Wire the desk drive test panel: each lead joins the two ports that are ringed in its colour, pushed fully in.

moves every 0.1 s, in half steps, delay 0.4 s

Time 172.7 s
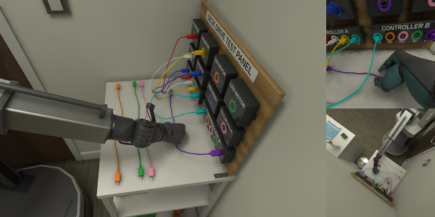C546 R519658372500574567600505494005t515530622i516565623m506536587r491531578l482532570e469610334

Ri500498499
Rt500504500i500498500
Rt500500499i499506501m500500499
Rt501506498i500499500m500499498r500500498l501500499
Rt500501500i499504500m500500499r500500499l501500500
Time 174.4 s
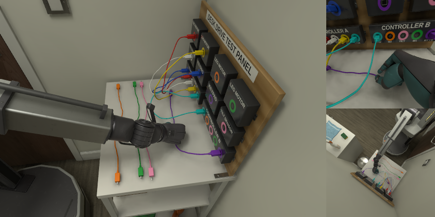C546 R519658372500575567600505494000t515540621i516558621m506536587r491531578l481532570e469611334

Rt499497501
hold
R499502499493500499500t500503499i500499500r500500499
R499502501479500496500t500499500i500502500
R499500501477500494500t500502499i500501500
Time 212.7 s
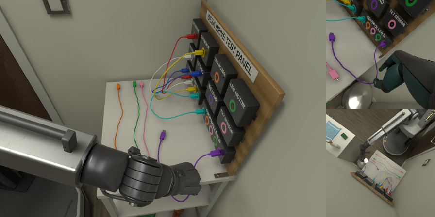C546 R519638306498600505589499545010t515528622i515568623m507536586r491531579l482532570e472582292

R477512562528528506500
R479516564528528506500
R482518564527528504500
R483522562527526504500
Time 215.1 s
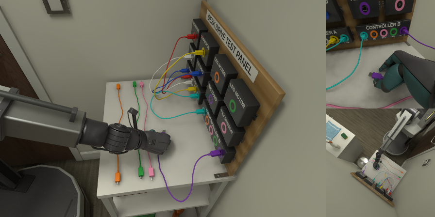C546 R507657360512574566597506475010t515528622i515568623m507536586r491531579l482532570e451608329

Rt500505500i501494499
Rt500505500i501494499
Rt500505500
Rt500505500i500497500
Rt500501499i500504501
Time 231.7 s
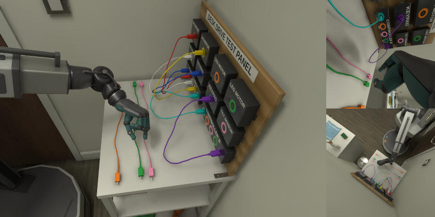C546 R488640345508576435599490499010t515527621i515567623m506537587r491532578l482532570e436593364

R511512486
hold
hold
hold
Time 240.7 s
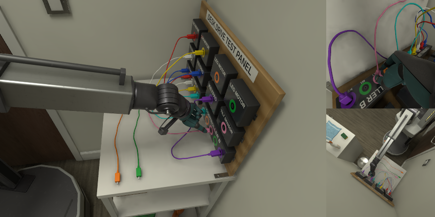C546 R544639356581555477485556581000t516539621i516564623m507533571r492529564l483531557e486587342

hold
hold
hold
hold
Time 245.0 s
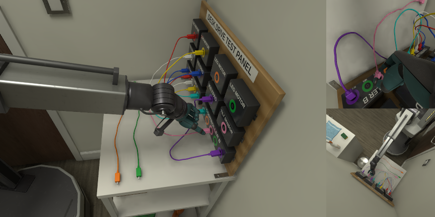C546 R540637354581555477484556581007t517529621i516567623m506535584r492531575l482532566e483585340

hold
R514500497i499500500
R517498497i498500500
R520498497
R523500494
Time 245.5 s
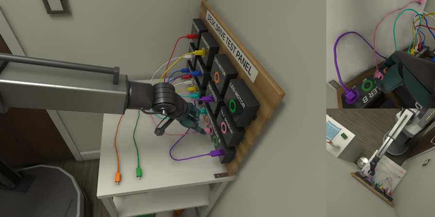C546 R541636354580555478484556581007t517529621i516567623m506535584r492531576l482532568e483584340

R523502494
hold
hold
R524504493
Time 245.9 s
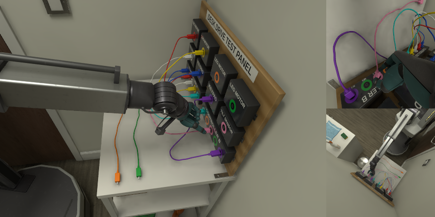C546 R541636354580556478483556581007t517529621i516567623m506535584r492531576l482532568e484584340

R527504493
R527504493
R525502491
R525502491
Ri498498499
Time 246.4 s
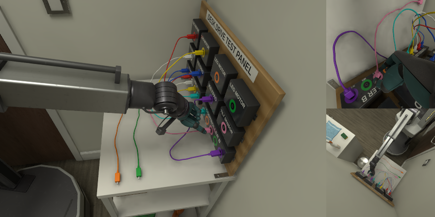C546 R542636354580556478483556581007t517529621i515568623m506535584r492531576l482532568e485584340

hold
hold
R510506499t499500500m500501503r499500502l500501503
R494506503t499506498i500493499m500500501r499500500l501500501
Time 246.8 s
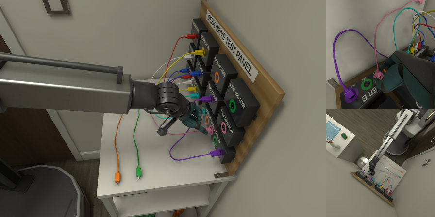C546 R542636354580556479482556581008t517529621i516569623m506535584r492531576l482532568e486584340

R490504504m500500499r500499498l501500500
R487500501t500505499m500499497l501500498
R480490503t500502500r500499497l501500498
R473482501503500500500m500499498r500500497l501500498
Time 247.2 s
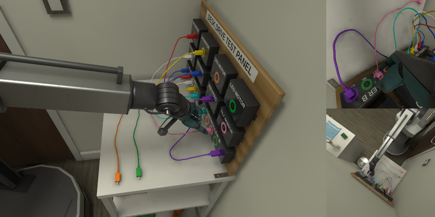C546 R542636354580556479482556581008t517529621i516569623m506535584r492531576l482532568e486584340

R467478487511500500500t500502500i501498500m500499497r500500497l501500498
R465480468521500501500t500503499i501496500m501499496r500499496l501500498
R467484451531500503500t499493502i499506501m500502505r500501504l500501505
R476490439535500504500i499506501r500501504l500500505
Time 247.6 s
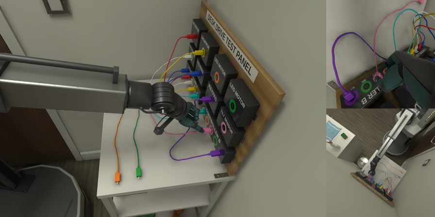C546 R539636355581555477485556581000t516535620i516563622m506535583r492530575l482532567e482584341

R493498434537500503500r500501503
R511504432538502504500r500500501l500501502
R532510439537502506500l500501501
R547512448534502506500
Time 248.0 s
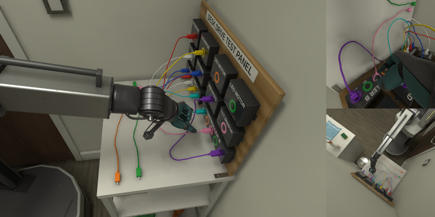C546 R533632351580557483484547587000t516536620i517560622m507534580r492530573l482532565e475582331

R551512458531502506500
R544508467524502504500
R527504482514502503500
hold
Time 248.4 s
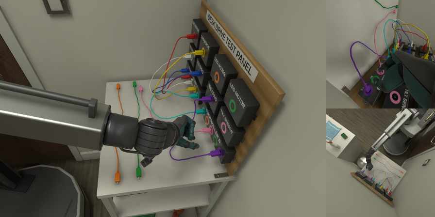C546 R533633337578562501484519597008t515528622i515567623m506536587r492531578l482532570e477586311

R500500497
hold
hold
hold
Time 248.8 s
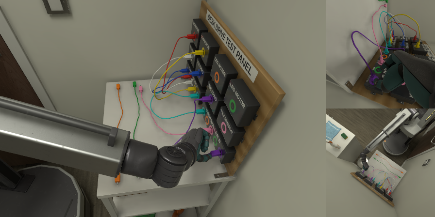C546 R542634331576564511485501599009t515528622i515567623m506536587r492531578l482532570e487592300

R503510492
R507518484
R508520486
R508516492
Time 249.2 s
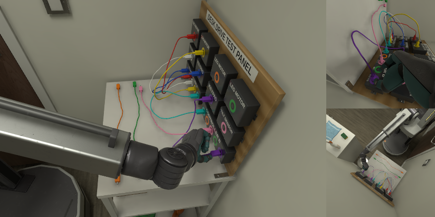C546 R542634331576564511485501599009t515528622i515567623m506536587r492531578l482532570e487592300

R508508497
R510502499
R510500499
R510500499
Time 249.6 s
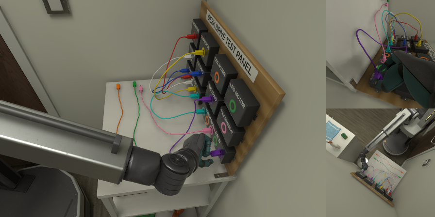C546 R543638329576564511485501599009t515528622i515567623m506536587r492531578l482532570e488594298

R511500500
R513500499i499500500
hold
hold
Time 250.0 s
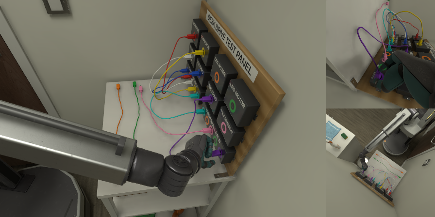C546 R545638329576564511485501599009t515528622i515568623m506536587r492531578l482532570e490595298

R510504499
hold
Ri498499500
R501502501
R494500506
R493498504
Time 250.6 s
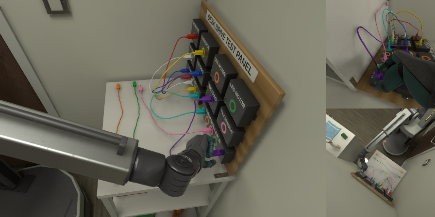C546 R546638329576564511485501599009t515528622i516568623m506536587r492531578l482532570e491595298

R489494500
R482486496i499501500
R473480493500502500500t500499500i500501500
R467470482500512500500
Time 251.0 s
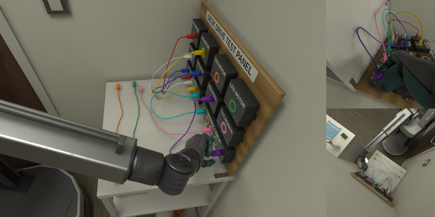C546 R545638329576564511485501599008t515528622i515566623m506536587r492531578l482532570e490595299

R460462469499522501500
R450456462497530500500
R446452460496534501500
R442450465496536501500
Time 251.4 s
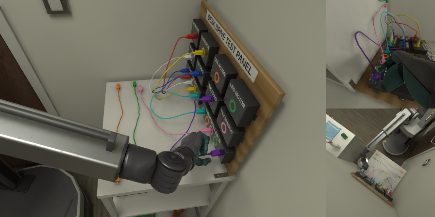C546 R540635328576564510487501599009t515528622i515567623m506536587r492531578l482532570e486593299

R441450469497536503500
R439452473497536503500
R441452477497538503500
R441454483497538503500
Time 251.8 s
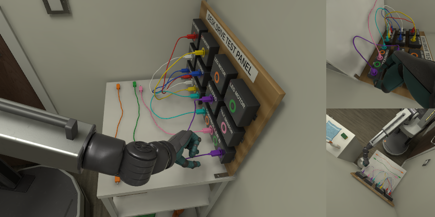C546 R530625320576565491509503600010t515527622i515567623m506536587r492531578l482532570e470584299

R442458487496536504500
R446464494497536506500
R452472500500536506500
R459484504503538506500
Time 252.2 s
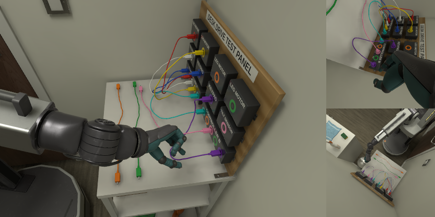C546 R518617315570566473532505595010t515527622i515567623m506536587r492531578l482532570e452574304

R463498509503538506500
R466518517501538504500
R467536521500536503500
R468554527500536503500
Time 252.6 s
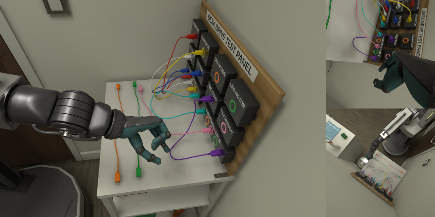C546 R505608313557568453558508581010t515527622i515567623m506536587r492531578l482532570e439565312

R469570531500538500500
R472582534499538499500
R475588537499538496500
R476592538497536494500
